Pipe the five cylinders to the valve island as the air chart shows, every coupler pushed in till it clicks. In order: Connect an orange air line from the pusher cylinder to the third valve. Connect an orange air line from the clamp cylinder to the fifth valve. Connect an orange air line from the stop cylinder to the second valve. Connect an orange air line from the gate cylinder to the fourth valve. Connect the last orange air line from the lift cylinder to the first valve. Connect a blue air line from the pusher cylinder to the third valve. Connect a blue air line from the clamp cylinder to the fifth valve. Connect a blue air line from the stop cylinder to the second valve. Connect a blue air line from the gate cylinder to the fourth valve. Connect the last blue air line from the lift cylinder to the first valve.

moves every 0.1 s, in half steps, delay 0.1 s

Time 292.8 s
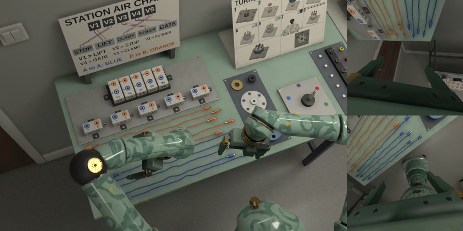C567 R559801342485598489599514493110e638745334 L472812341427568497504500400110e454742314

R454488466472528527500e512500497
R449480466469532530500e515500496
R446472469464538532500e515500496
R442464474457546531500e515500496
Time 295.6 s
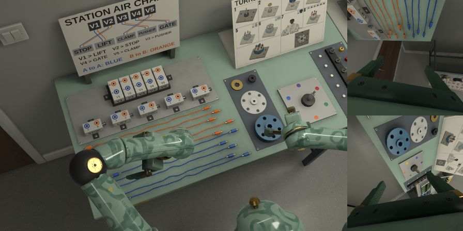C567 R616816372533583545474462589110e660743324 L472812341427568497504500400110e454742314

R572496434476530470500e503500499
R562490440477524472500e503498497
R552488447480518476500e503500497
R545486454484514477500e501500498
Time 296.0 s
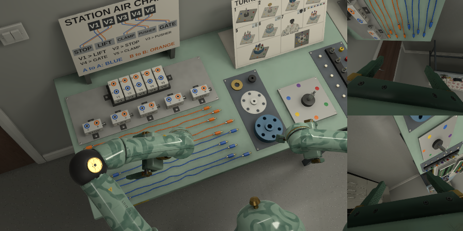C567 R632816358558579520489483598110e662743322 L472812341427568497504500400110e454742314

R537486462485510480500e501498498
R529488469485508484500e500502500
R521490477488506488500e503500499
R516492483492504490500e499504502
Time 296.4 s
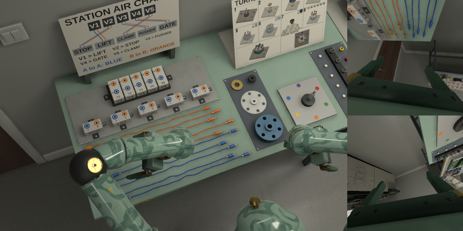C567 R640813350569572507495495600110e664743322 L472812341427568497504500400110e454742314

R510494487494502493500
R506496492
R502496496499500497500
hold
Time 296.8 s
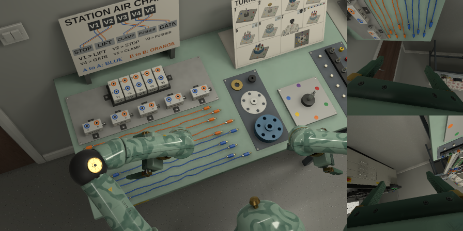C567 R643812347573569503497500600110e664743321 L472812341427568497504500400110e454742314

R500500500
hold
hold
B502501503
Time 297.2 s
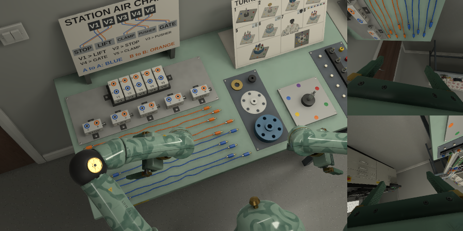C567 R643812347573568502496500600110e663743322 L472812341427568497504500400110e454742314

B505503508
B509506513
B513508519
B517510524
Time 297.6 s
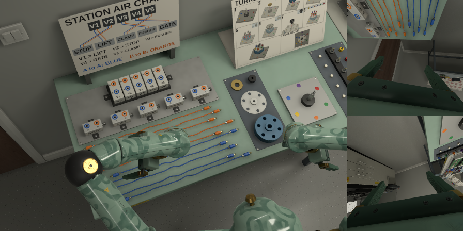C567 R638812352573568505494500600110e660743326 L468812341427568495506500400110e451742314

B519512528
B522514532
B524515535
B525516537
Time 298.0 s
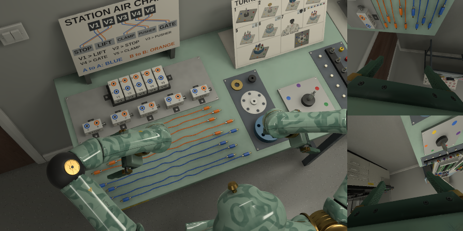C567 R623812367572568511485500599110e648743342 L454812341428568489515500401110e441742312

B524516537
B524516536
B524515535
B522514533
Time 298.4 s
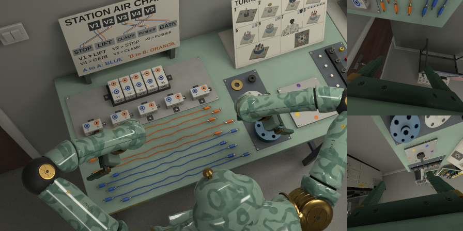C567 R601812383571568519474500597110e629743361 L436812339429568481526500403110e426742308

B520512529
B517510524
B513508520
B510506514
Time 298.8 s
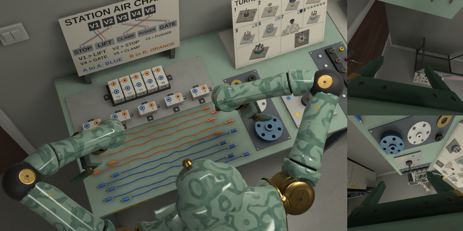C567 R584812394569568525466500594110e613743375 L423812336431568475534500406110e416742305

B506504508
hold
hold
hold
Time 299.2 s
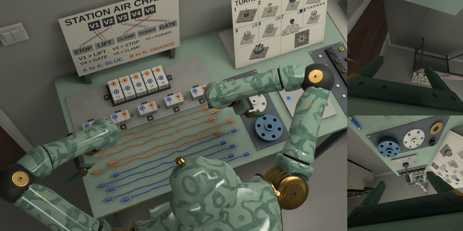C567 R580812396569568526464500593110e607743379 L420812335432568473536500407110e412742303

hold
hold
R500502500e494492497 L500502500e506494503
R501514499e477478492 L501516499e521480509
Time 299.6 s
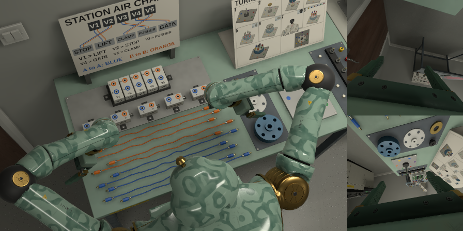C567 R580812396568568526464500593110e607743379 L420812335432568473536500407110e412742303

R500532500e464474488 L501534501e534476516
R499544501e456482489 L500546500499500499500e539484520
R499546501e457490490 L500548500e537492519
R500540500e464496488 L500540500e533498515
